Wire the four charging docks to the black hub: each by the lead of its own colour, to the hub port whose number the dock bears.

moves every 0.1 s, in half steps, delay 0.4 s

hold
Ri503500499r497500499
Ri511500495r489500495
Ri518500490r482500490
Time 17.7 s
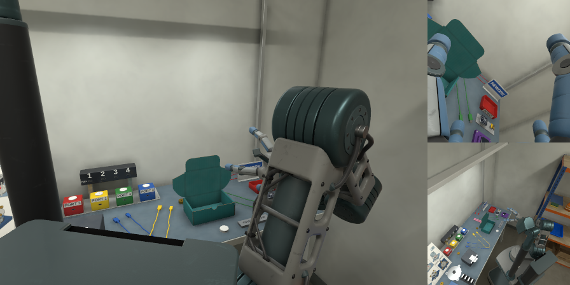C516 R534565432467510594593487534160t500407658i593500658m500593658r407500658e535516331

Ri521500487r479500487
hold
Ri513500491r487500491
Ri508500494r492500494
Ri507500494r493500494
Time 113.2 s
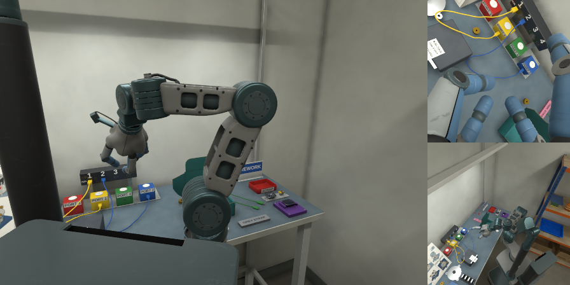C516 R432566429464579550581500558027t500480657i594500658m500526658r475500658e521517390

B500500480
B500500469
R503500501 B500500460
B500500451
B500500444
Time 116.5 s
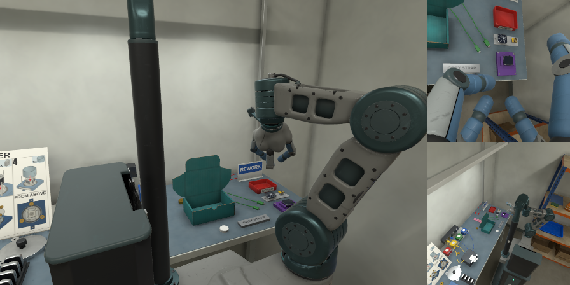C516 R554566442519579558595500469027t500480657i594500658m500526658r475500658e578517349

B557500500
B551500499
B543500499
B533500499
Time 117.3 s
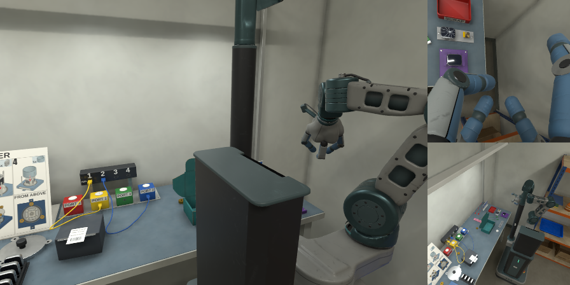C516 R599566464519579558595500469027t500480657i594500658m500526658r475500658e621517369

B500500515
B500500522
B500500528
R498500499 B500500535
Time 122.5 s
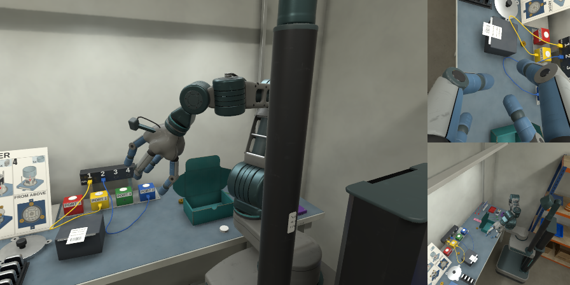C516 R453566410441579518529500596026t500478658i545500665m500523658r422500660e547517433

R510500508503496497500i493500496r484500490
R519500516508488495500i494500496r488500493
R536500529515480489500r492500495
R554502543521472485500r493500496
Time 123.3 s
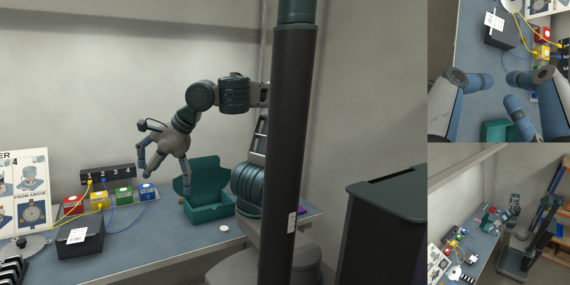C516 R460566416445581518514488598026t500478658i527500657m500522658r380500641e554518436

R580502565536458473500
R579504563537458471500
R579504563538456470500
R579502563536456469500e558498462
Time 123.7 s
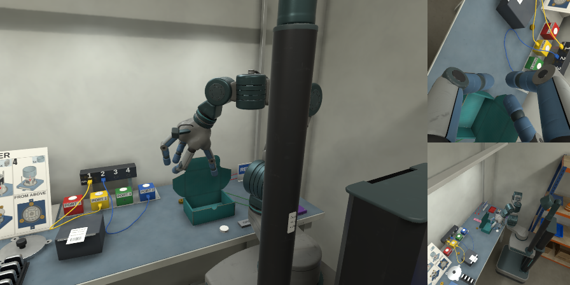C516 R477566429452584523480463591026t500478658i526500657m500522658r376500638e569519437

R579502563532458467500e553500458
R577504562529458464500e547500450
R579508563525456463500
R577512562523454462500
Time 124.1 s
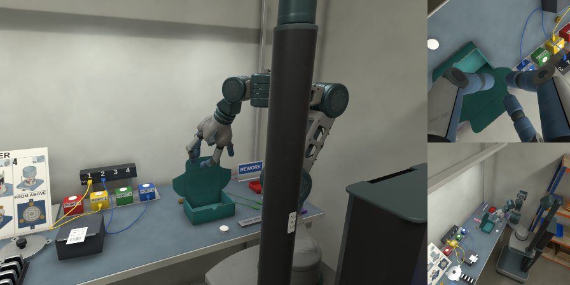C516 R495567443461586533444450566026t500478658i526500657m500522658r376500638e584519430

R577520560519454462500
R576528558514452463500
R574540557510452463500
R573548554506450464500e459478407
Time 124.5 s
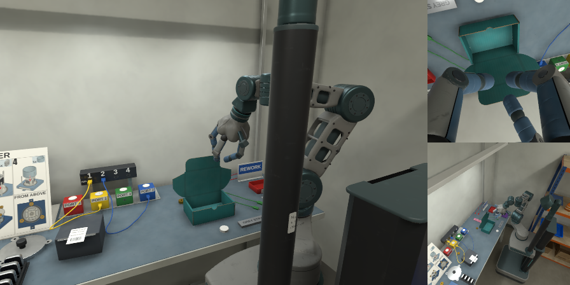C516 R512569457472588538415459534026t500478658i526500657m500522658r377500638e594520417

R574554552499450463500
R574556552494448466500
R566558551490448470500
R561560547486448471500
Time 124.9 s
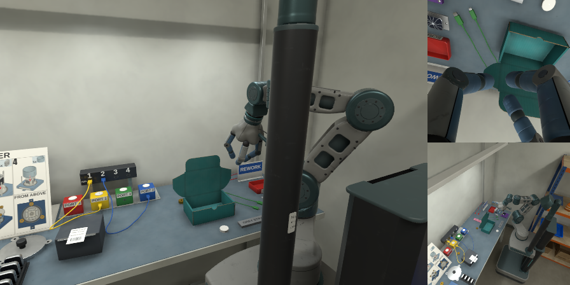C516 R528577469484591537401484497026t500478658i526500657m500523658r377500638e591519397

R552564544482448474500
R540570541480448475500
R525580535476446478500
R512588530475448482500
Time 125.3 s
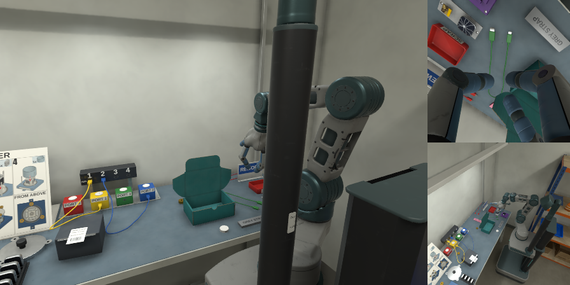C516 R542588478492596527406503465026t500478658i526500657m500522658r377500638e582514396

R499584523476454484500
R495572518477462487500
R496550511485472490500
R495532507490482494500
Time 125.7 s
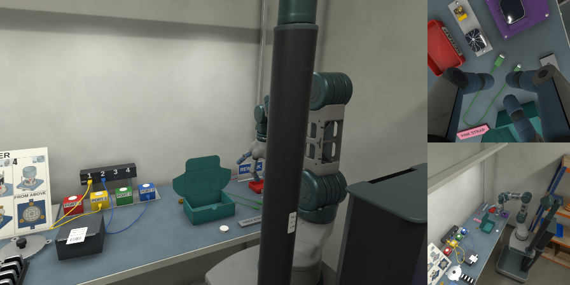C516 R550604485502600509429507430026t500478658i526500657m500522658r377500638e572512414

R497514501
hold
hold
hold
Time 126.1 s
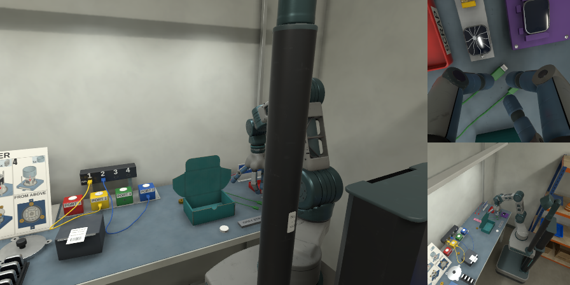C516 R549618488510599495449500414026t500478658i526500657m500522658r377500638e564515432

R499500502500498500500
R499508502500500500500r498500499
R499522504500506500500
R498536506500510500500r499500499
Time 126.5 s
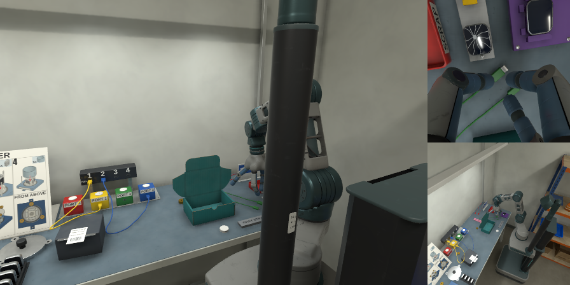C516 R549619488510599494451500413026t500478658i526500657m500522658r377500638e563516434

R498544506500510500500r498500498
R498538506500508500500
R499528502r499500499
R500520500r499500499
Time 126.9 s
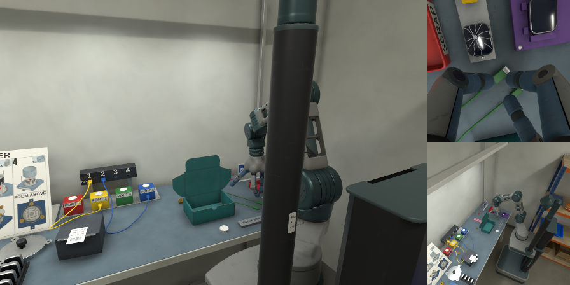C516 R549622489510599493449500414026t500478658i526500657m500522658r374500636e562517436

R500514500r499500499
R501510498r499500499
R503504497
R503504497
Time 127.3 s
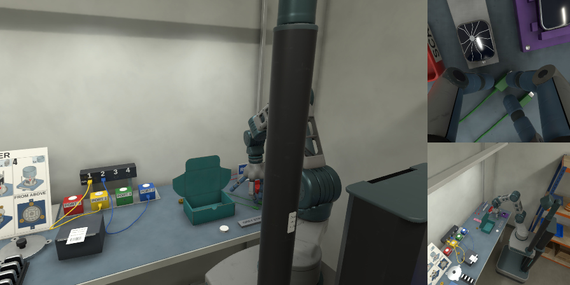C516 R549629490510599493445499417026t500478658i526500657m500522658r373500635e560519441

R503502499
hold
hold
Rt500503500m500498500
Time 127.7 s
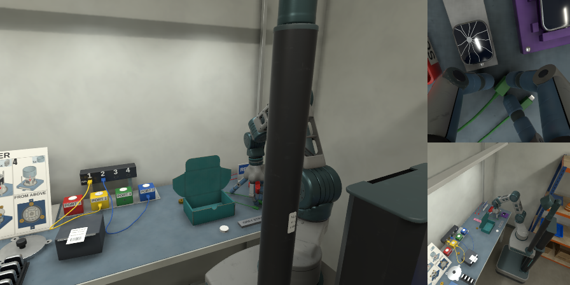C516 R549631489510599493445500417026t500478658i526500657m500522658r372500634e560520442

hold
Rm500498500
Rt500503500m500498500
Rt500503500m500498500
Rm500498500
Rt500504500m500498500
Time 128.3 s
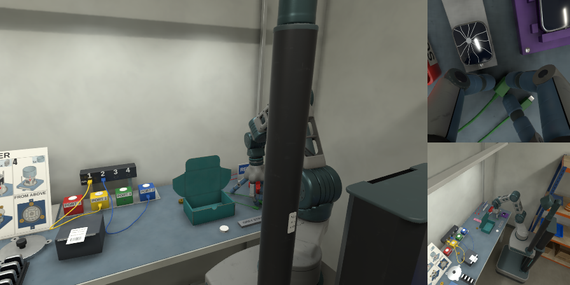C516 R549631489510599493445500417020t500481658i526500657m500521658r372500634e560520442

Rm500498500
Rt500503500m500498500
Rt500504499m500498500
Rt500505499
Rt500505498m500498500
R501500498t500505497
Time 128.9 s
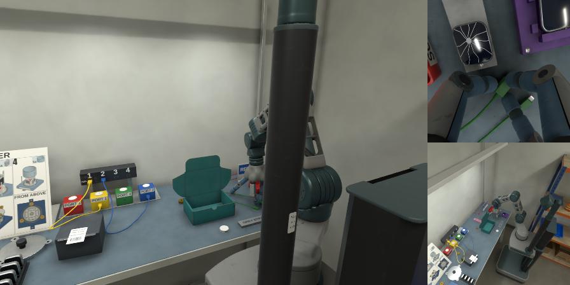C516 R549631489510599493445500417014t500485658i526500657m500518658r372500634e560520442

R501490498t500504497
R501478498t500502498
R500472500t500500499i499500500
R500472500
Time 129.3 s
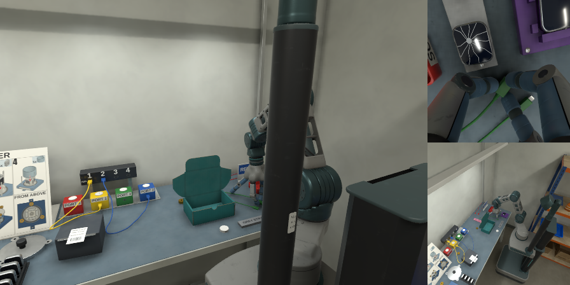C516 R549631489510599493445500417013t500487658i526500657m500518658r372500634e560520442

R500484500
R500494500t500499502
Rt500500501
Rt500502501m500498500
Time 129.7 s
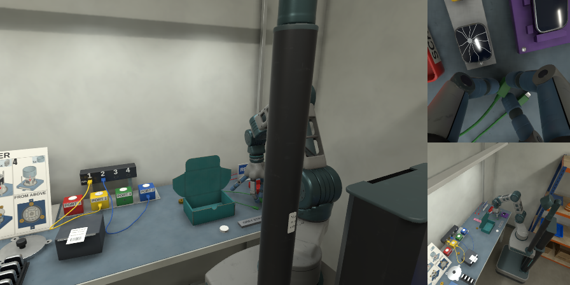C516 R549626489510599493445500417013t500487657i526500657m500519659r372500634e561518439

Rm500498500
Rt500503499
Rt500503498
R500488500t500515491i580500495m500474485r505500505
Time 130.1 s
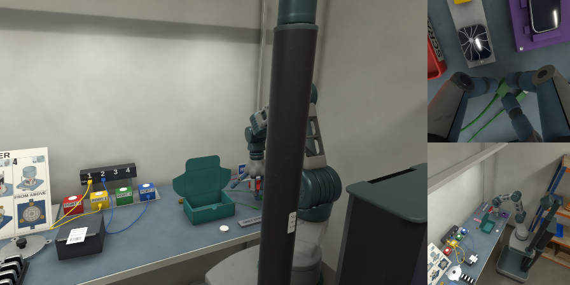C516 R549625489510599493445500417014t500485658i525500657m500518659r372500634e561518438

R500466500t500527482i591500488m500456467r506500506
R500448500t500536472i574500488m500446448r506500506
R497436501i527500489m500447449r506500506
R497434501506508502500t500534473i501500499r507500506
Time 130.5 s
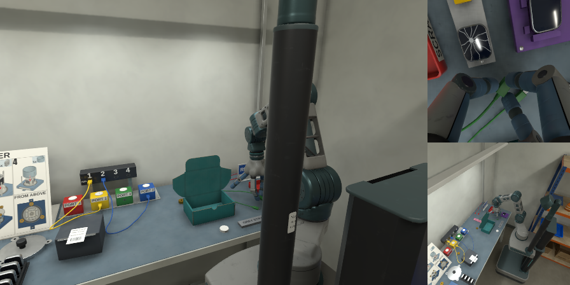C516 R549625489510599493445500417013t500487658i526500657m500519660r372500634e562518438

R498436499513520505500i493500504r507500506
R499430497521532512500r507500506
R498418499530542518500t500533474i494500503r507500505
R498408499532550523500r506500504e547490411
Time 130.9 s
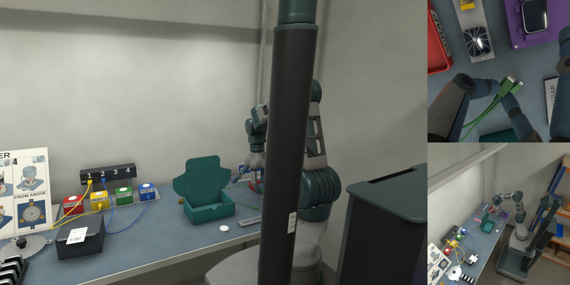C516 R549615489510599493445500417008t500490656i607500651m500517659r378500640e563516434

R494404498530550527500
R496402499529550531500i498500501r506500504
R493402497526548534500r507500504
R494398493522548537500
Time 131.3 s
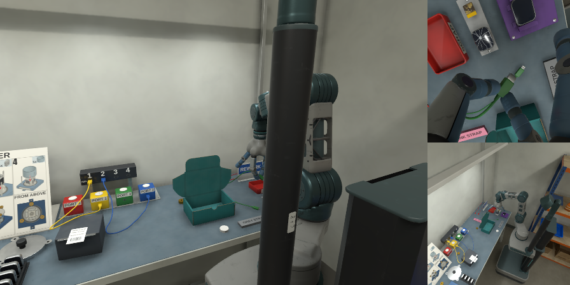C516 R549599490502600508428507431008t500490656i601500654m500517659r386500647e569512419

R493392491522548538500
R491390486518548541500r504500502
R488388482515546544500
R488386480512544546500m500447448r504500502e525508458
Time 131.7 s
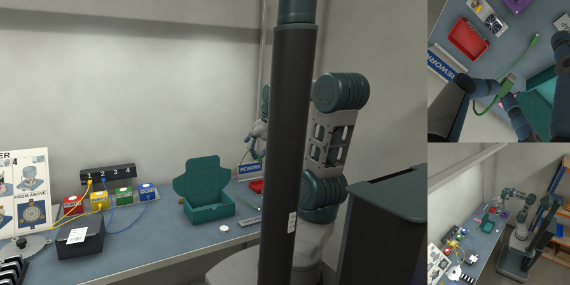C516 R547575490486593534405498468008t500490656i598500656m500517659r394500652e578513397

R489386479510542547500e527506463
R487388478508540550500e526504467
R485388477509538553500t500533475r503500501
R485386477509536555500
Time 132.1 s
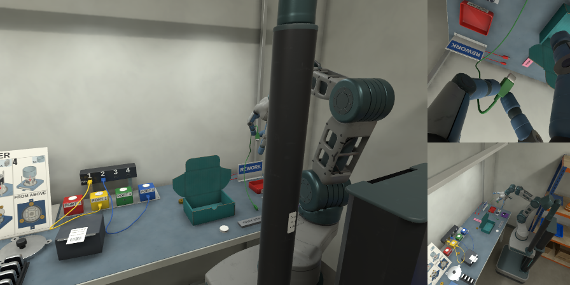C516 R545551487475581553405470500008t500490656i597500656m500517659r399500654e583516385

R487386478506534556500
R483392478505530558500
R475400475505528558500
R461414472501524558500
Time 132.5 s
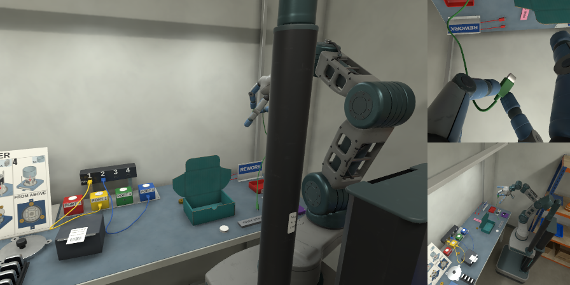C516 R542526482465565567426437523008t500490656i597500656m500517659r402500656e588517379

R446430468491520557500
R431446462479514554500
R410464454465510551500
R397482451458508548500
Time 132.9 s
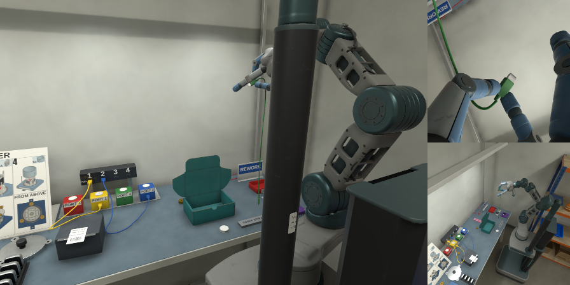C516 R537502477458546578465412533008t500490656i597500656m500517659r403500656e588521378

R387494449457508545500
R384498446455508543500
R382500445454506542500
R382500445454506542500
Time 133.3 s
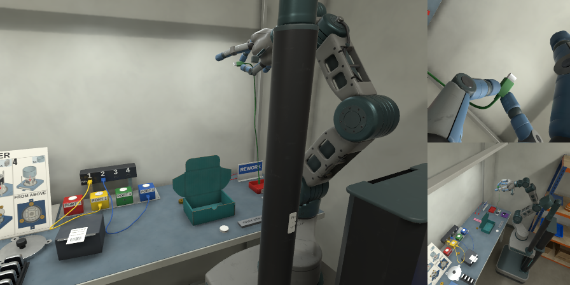C516 R524493470450541576500412548008t500490656i597500656m500517659r403500656e580523384

R382500445452508541500
R382500444451508539500
R382500445451508537500
R387500448451508537500
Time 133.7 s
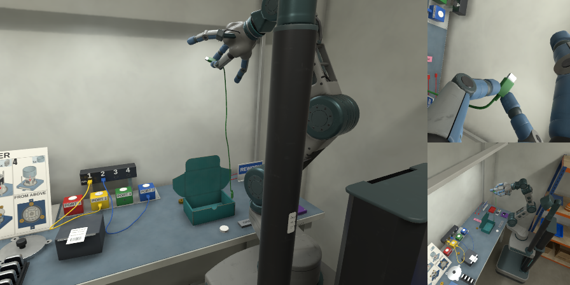C516 R499492458440547565530437572008t500490656i597500656m500517659r403500656e564524390

R390500446452508535500
R406500455459506529500t500532476m500447447
R429500466469506520500
R455500478480504514500
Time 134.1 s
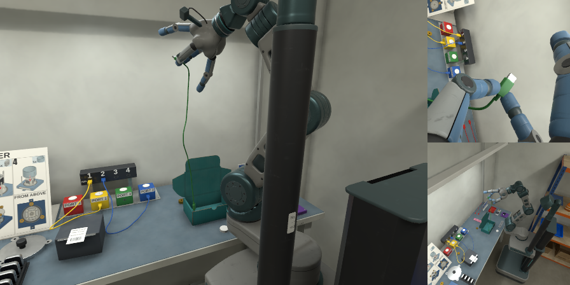C516 R474492446430549552548478585008t500490656i597500656m500517659r403500656e550521390

R473500487487502510500
R485498494493500506500
hold
hold
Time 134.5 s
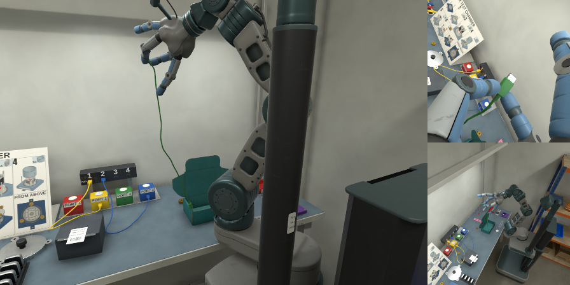C516 R453492437423548542554515583008t500490656i597500656m500517659r403500656e541519388

hold
hold
hold
hold
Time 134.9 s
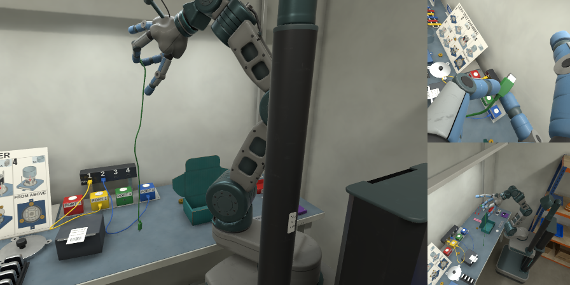C516 R449492435421547539554523581008t500489656i597500656m500517659r403500656e540518389

hold
hold
hold
hold
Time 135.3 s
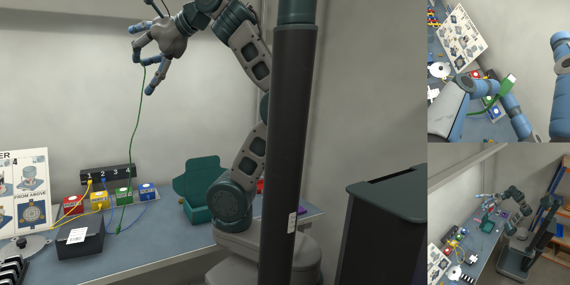C516 R449492435421547539554523581008t500489656i597500656m500517659r403500656e540518389

Rm500447446
hold
hold
hold
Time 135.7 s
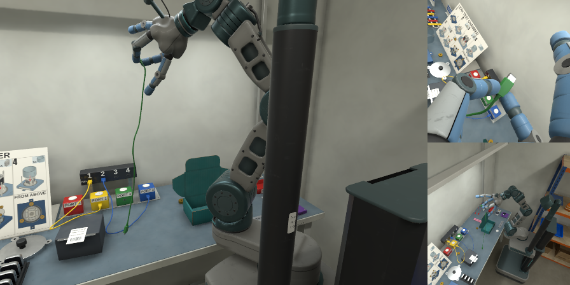C516 R449492435421547539554523581008t500489656i597500656m500517659r403500656e540518389

hold
hold
hold
hold
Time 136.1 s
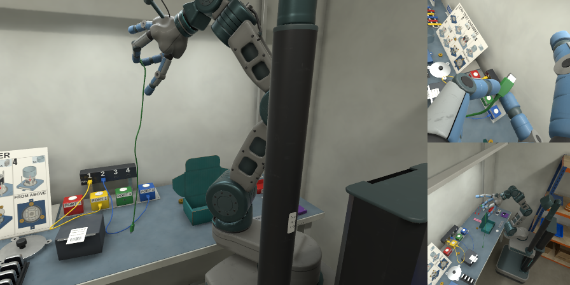C516 R449492435421547539554523581008t500489656i597500656m500517659r403500656e540518389

hold
hold
hold
hold
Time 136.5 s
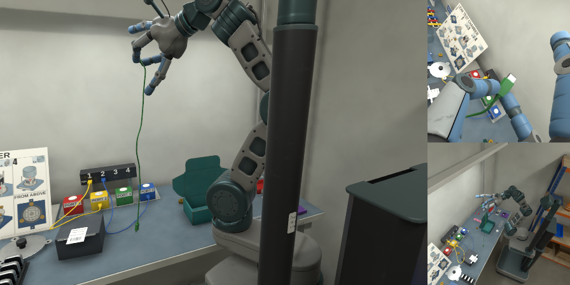C516 R449492435421547539554523581008t500489656i597500656m500517659r403500656e540518389

hold
hold
hold
Rt500531477m500447445
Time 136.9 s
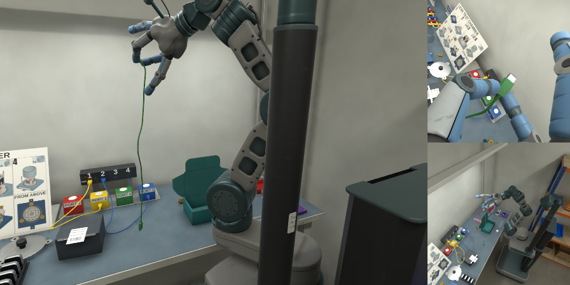C516 R449492435421547539554523581008t500489656i597500656m500517659r403500656e540518389

hold
hold
hold
hold
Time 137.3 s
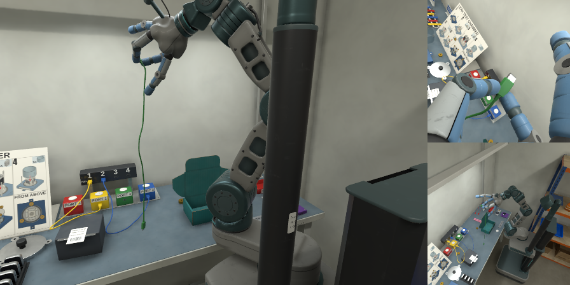C516 R449492435421547539554523581008t500489656i597500656m500517659r403500656e540518389

hold
hold
hold
hold
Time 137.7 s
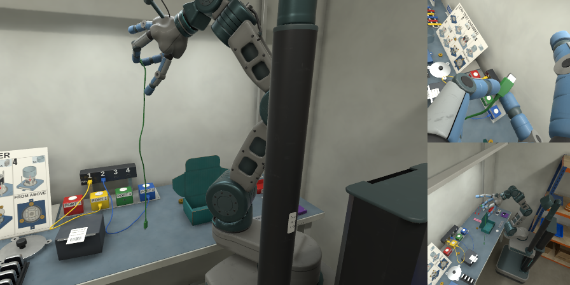C516 R449492435421547539554523581008t500489656i597500656m500517658r403500656e540518389

hold
hold
hold
hold
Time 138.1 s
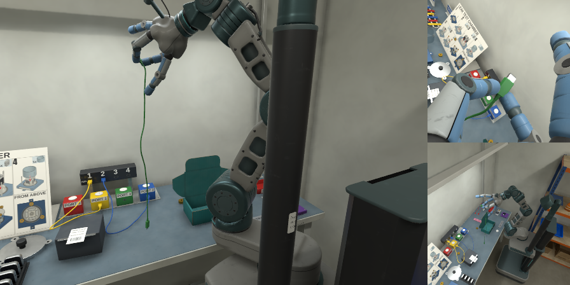C516 R449492435421547539554523581008t500489656i597500656m500517658r403500656e540518389

hold
hold
hold
hold
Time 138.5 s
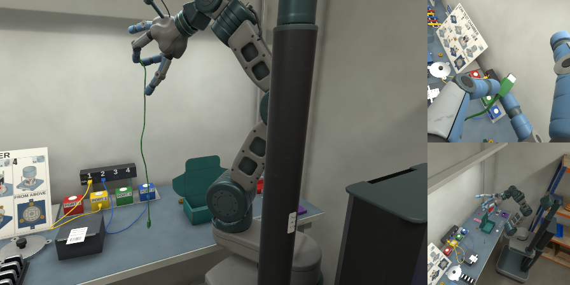C516 R449492435421547539554523581008t500489656i597500656m500517658r403500656e540518389

hold
hold
hold
hold
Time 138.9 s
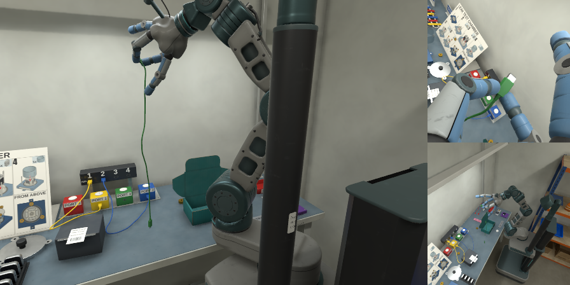C516 R449492435421547539554523581008t500489656i597500656m500517658r403500656e540518389

hold
hold
hold
hold
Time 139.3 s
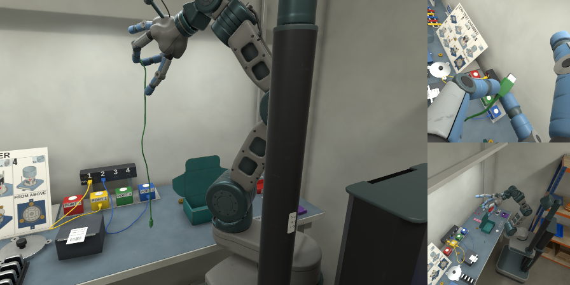C516 R449492435421547539554523581008t500489656i597500656m500517658r403500656e540518389

hold
hold
hold
Rt500531478m500447444
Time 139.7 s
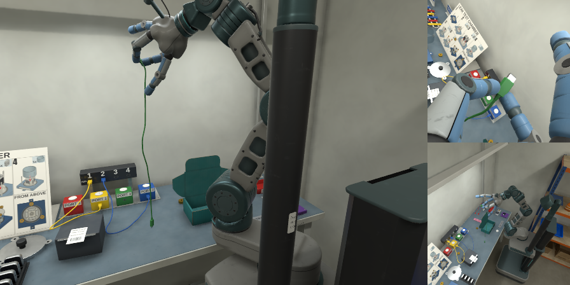C516 R449492435421547539554523581008t500489656i597500656m500517658r403500656e540518389

hold
hold
hold
hold
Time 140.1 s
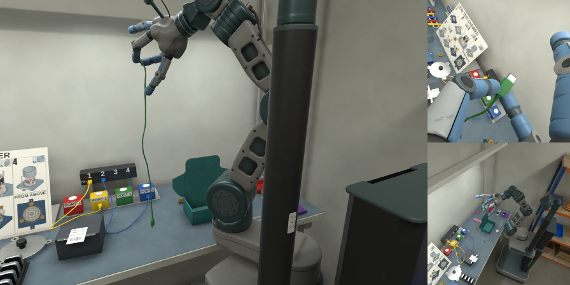C516 R449492435421547539554523581008t500489656i597500656m500517658r403500656e540518389

hold
R501504498
R503524499499502497500
R502546501498504495500
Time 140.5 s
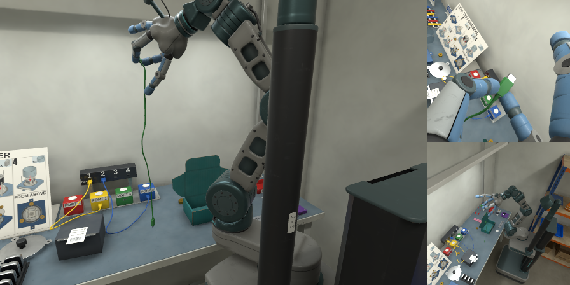C516 R449492435421547539554523581008t500488657i597500656m500516658r403500656e540518389

R501566503498508493500
R501582509500510489500
R495588524499512487500
R489586545497514486500
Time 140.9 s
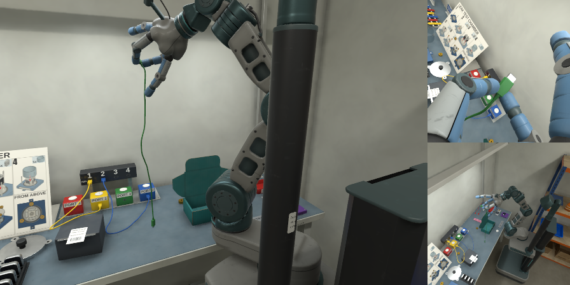C516 R449494435421547540554523581008t500488657i597500656m500516658r403500656e541519388

R482582568496518483500e469486486
R475580580496520483500
R471578585498520484500
R472578588499520485500
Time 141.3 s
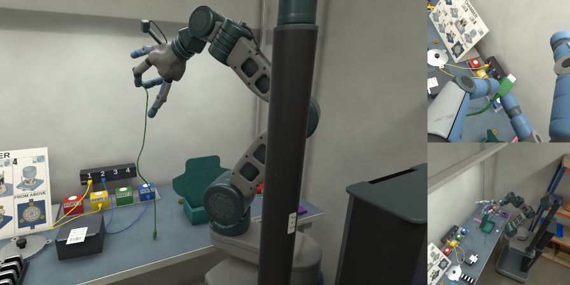C516 R449510437428553544561519577008t500488657i597500656m500516658r403500656e544523381

R469580580499520485500
R464588570499520485500
R459596555497516486500
R457600543494512489500
